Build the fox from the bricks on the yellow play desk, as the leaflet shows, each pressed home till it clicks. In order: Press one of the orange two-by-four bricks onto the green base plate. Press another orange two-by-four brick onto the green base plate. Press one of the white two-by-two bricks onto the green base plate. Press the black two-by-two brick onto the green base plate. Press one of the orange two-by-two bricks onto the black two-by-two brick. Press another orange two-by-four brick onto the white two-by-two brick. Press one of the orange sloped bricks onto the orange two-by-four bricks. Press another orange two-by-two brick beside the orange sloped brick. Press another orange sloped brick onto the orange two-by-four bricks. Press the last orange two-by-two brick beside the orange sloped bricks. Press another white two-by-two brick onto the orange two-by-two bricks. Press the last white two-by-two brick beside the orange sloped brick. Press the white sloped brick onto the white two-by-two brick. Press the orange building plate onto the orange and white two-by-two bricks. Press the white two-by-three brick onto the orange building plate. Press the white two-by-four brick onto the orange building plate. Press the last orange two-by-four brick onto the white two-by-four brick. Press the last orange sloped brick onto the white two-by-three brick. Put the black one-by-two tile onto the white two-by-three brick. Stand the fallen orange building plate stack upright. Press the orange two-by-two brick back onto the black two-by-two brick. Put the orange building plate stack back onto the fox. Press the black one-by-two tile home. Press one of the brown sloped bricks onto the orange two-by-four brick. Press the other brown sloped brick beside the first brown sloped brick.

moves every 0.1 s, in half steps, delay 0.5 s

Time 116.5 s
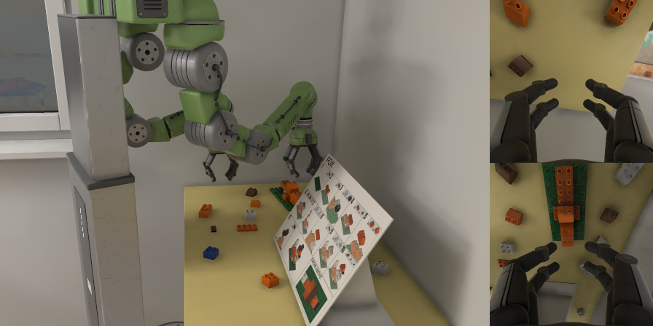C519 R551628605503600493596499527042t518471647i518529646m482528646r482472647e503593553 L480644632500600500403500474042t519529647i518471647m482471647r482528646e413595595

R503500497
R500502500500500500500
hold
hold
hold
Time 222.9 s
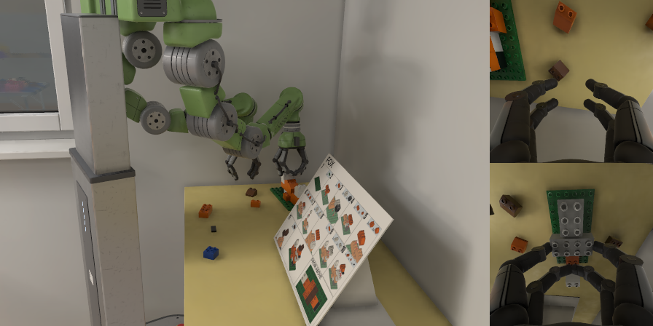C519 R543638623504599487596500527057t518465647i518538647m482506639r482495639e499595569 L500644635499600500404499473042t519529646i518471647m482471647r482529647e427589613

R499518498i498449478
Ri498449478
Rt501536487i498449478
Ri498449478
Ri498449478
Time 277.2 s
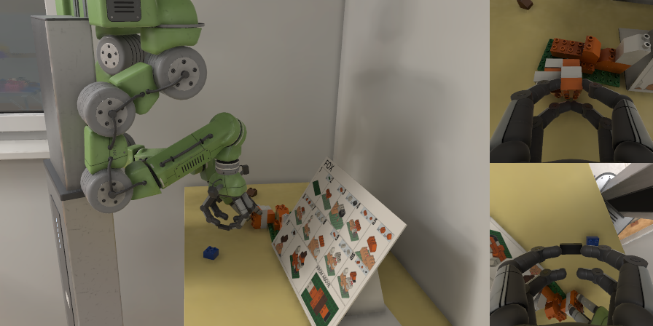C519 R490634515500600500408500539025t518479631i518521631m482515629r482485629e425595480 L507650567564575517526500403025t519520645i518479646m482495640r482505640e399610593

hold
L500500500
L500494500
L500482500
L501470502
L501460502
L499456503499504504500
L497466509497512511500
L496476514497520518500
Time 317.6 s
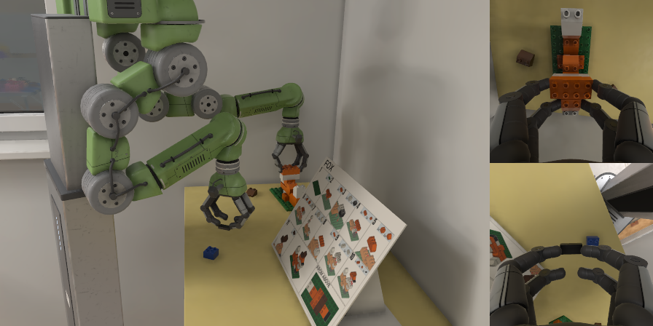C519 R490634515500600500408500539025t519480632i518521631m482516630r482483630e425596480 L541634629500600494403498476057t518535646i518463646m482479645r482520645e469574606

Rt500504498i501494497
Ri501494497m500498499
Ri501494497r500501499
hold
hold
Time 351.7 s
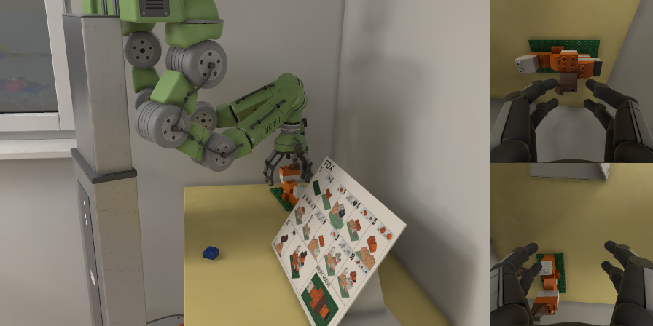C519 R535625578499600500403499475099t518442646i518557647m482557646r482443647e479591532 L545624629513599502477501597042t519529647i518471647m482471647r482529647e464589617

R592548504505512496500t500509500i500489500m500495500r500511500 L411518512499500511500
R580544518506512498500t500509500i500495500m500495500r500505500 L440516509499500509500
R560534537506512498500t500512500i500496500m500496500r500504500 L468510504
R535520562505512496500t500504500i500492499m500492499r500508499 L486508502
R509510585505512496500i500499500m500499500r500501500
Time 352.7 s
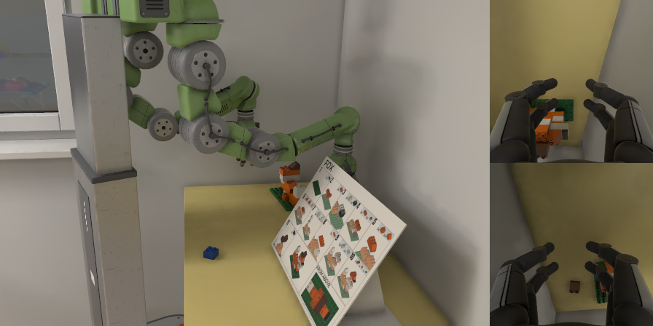C519 R576643587498600508400498495046t518467646i518529647m482529646r482472647e509592546 L502630635500600499477501597042t519529647i518471647m482471647r482529647e432595614

R489516582504510499500
R491524557504506499500
R493532532504502499500
R496530514
R499518503
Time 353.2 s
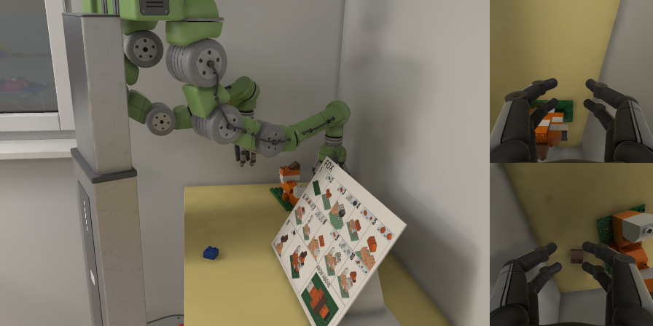C519 R574643615500599512400499506040t518470646i518526646m482527646r482474646e513589560 L502630636500600499477501597042t519529647i518471647m482471647r482529647e431590614

R500508500
hold
hold
hold
hold
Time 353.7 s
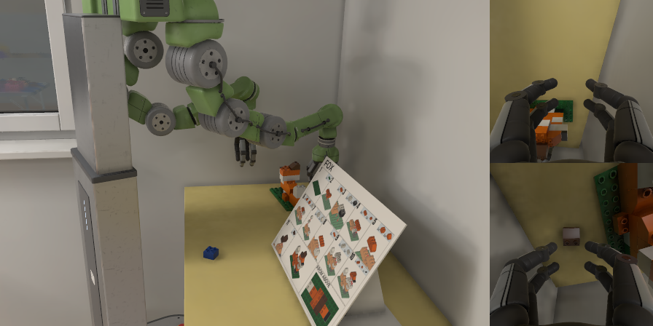C519 R572649629501599513401499510042t518471647i518529647m482529646r482471647e515587567 L502630636500600499477501597042t519529647i518471647m482471647r482529647e431590614

hold
hold
R499500498
hold
R499500498
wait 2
R500506500500502500500
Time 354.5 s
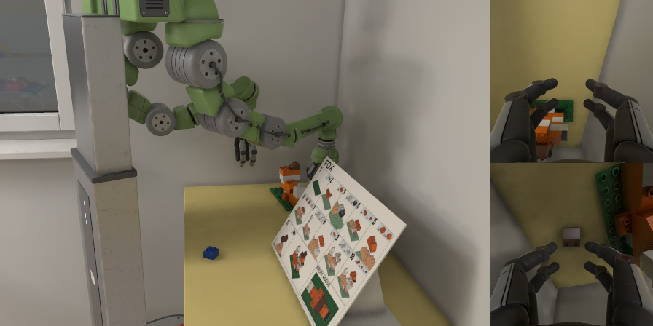C519 R572650629501599514401500510042t518471647i518529647m482529646r482471647e515587567 L502630635500600499477501597042t519529647i518471647m482471647r482529647e431590614

R500510500
R498516501
R498522501
R500524500
R499522498t500503500i500497500m500498500r500503500
R499518498t500508500i500492500m500492500r500509500
R500514500t500512500i500488500m500489500r500512500
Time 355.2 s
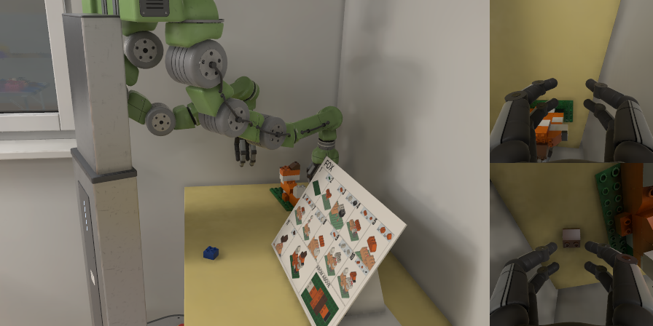C519 R572651629501599514401500511042t518471647i518529647m482529646r482471647e515587567 L502630635500600499477501597042t519529647i518471647m482471647r482529647e431590614

Rt500504500i500493500m500492500r500503500
Rt500508497i500488496m500489497r500511496
Rt500519491i500471486m500476488r500526487
Rt500530484i500459475m500464478r500538477
R500502500i500459476m500473483r500528482
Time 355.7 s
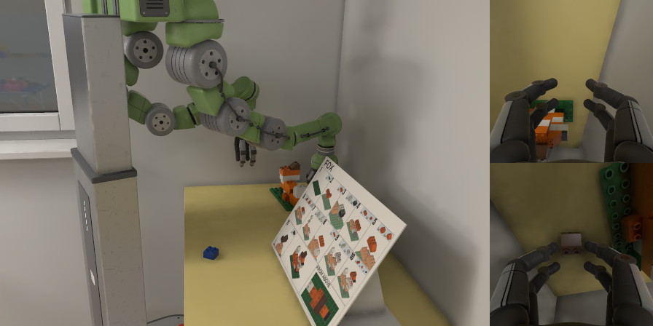C519 R572656629501599514401500511035t518475647i518526647m482527646r482474647e515588567 L502630635500600499477501597042t519529647i518471647m482471647r482529647e431590614

Rt500532484i500457475m500476486r500524486
hold
hold
R499498498
R500490500
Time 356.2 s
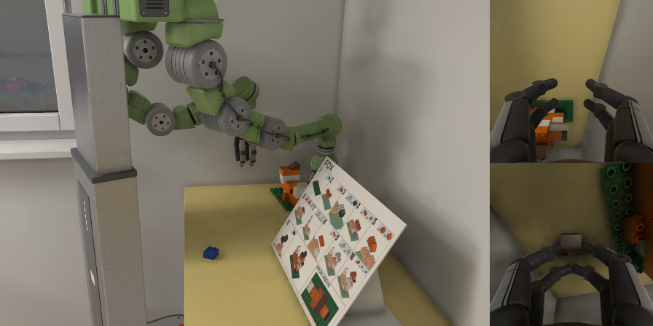C519 R572657629501599514401500511025t518480646i518521646m482506640r482496640e515588567 L502630635500600499477501597042t519529647i518471647m482471647r482529647e431590614

R500472500
R497454499
R497436499
R500422500
R500418500
R497420499500496500500
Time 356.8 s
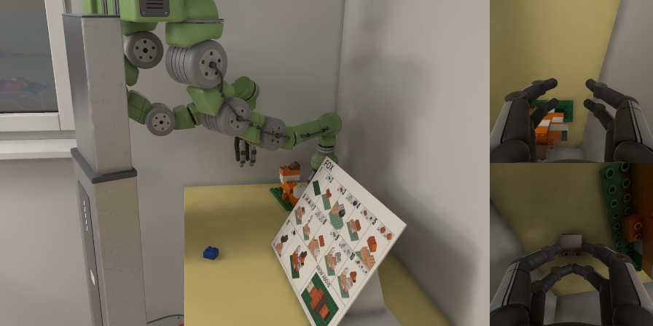C519 R572655629501599514401500511025t518480646i518521646m482506641r482496640e515588567 L502630635500600499477501597042t519529647i518471647m482471647r482529647e431590614

R489430497498484501500
R479442499498470501500
R463462497500450500500
R450480495500430500500
R443490493498416501500
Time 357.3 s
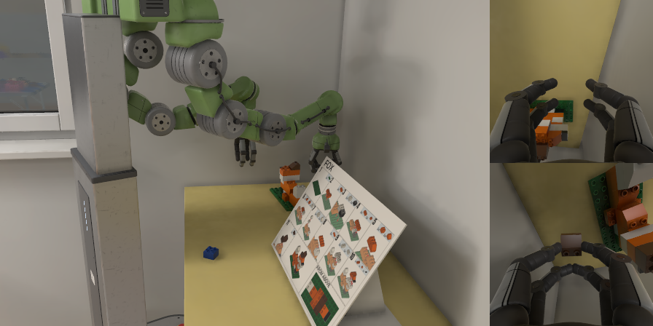C519 R572635629502599514401500511025t518480646i518521646m482506641r482496640e515584567 L502630635500600499477501597042t519529647i518471647m482471647r482529647e431590614

R439492493499412503500
R439494495499410503500
R439496495498410501500
R439496495498410501500
R437494495500410500500
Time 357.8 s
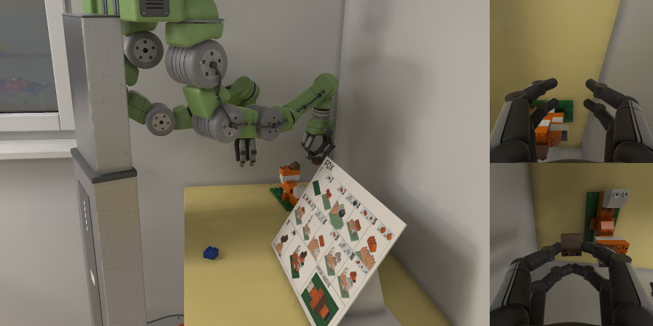C519 R562623628496599513406501466025t518480646i518521646m482506641r482496640e512580566 L502630635500600499477501597042t519529647i518471647m482471647r482529647e431590614

R439496495500412500500
R443500493498418501500
R454506494498434501500e477466501 Le504492501
R465512497500452500500
R482512497501474502500
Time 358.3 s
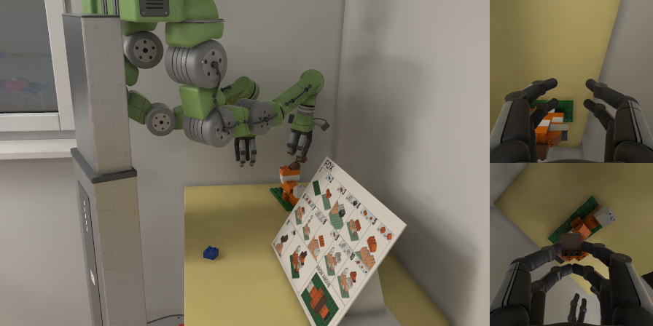C519 R546621626487599504463499407025t518480646i518521646m482506641r482496640e505576565 L502630635500600499477501597042t519529647i518471647m482471647r482529647e431590614

R493510498499490503500
hold
hold
R497502499
hold
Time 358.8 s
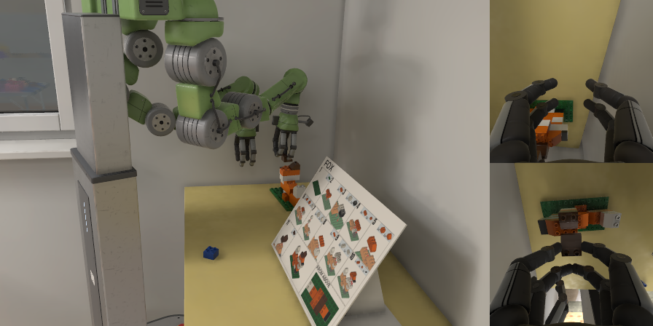C519 R533622624487599496523499403025t518480646i518521646m482506641r482496640e498571564 L502630635500600499477501597042t519529647i518471647m482471647r482529647e431590614

R499502498502500499500
hold
hold
hold
R498502501
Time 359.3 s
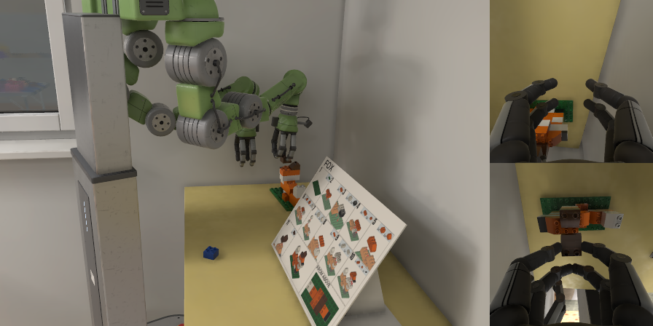C519 R533622624487599495525498403025t518480646i518521646m482506641r482496640e497571564 L502630636500600499477501597042t519529647i518471647m482471647r482529647e431590614

R498504501500502500500
R500510500
R500514500
R500518500
R500522500
R500520500
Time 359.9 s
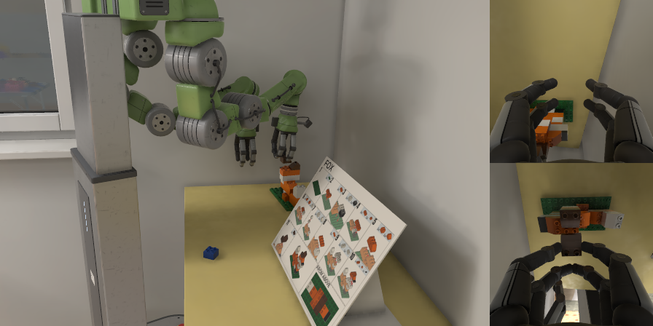C519 R533622624487599496525499403025t518480646i518521646m482506641r482496640e497571564 L502630635500600499477501597042t519529647i518471647m482471647r482529647e431590614

R499514498
R501510497
R501510497
R500508500
R500510500
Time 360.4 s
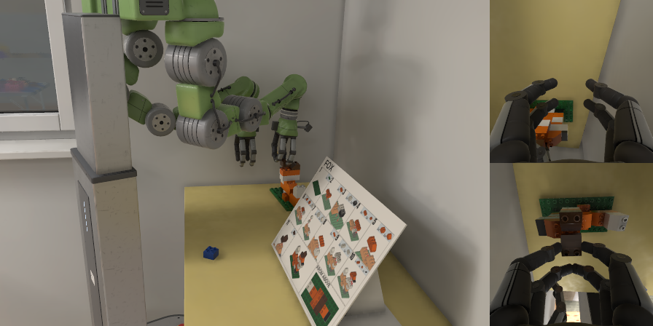C519 R533627625487599496525499403025t518480646i518521646m482506641r482496640e498574564 L502630635500600499477501597042t519529647i518471647m482471647r482529647e431590614

R500510500
R499512498
R497516499
R499516498
R499516498
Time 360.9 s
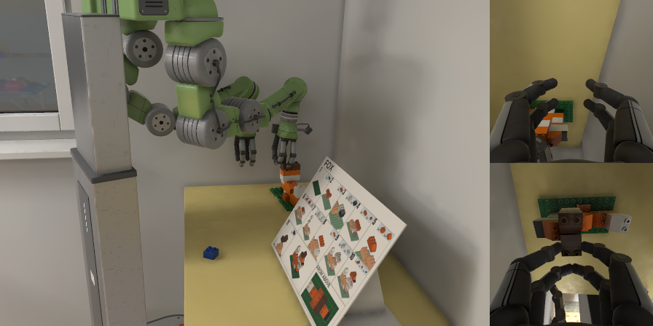C519 R533629625487599496525499403025t518480646i518521646m482506641r482496640e498575564 L502630635500600499477501597042t519529647i518471647m482471647r482529647e431590614

R499516498
hold
R499516498499500503500
hold
hold
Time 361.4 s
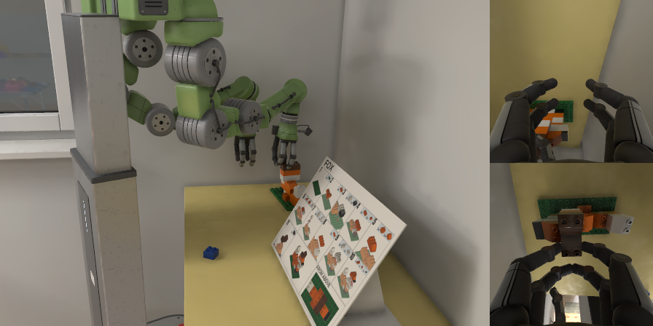C519 R534630625487599496524499403025t518480646i518521646m482506641r482496640e498576564 L502630635500600499477501597042t519529647i518471647m482471647r482529647e431590614

R499514498t500516494i500476491m500487493r500513493
R499512498t501500500i500499500m500499500r500501500
R499508498t500499500i500501500m500501500r500499500
R499506498t500498500m500501500r500499500
R499502498t500499500i500501500m500501500r500499500
R497498497t500498500i500501500m500502500r500498500
Rt500492500i500507500m500513502r500485502
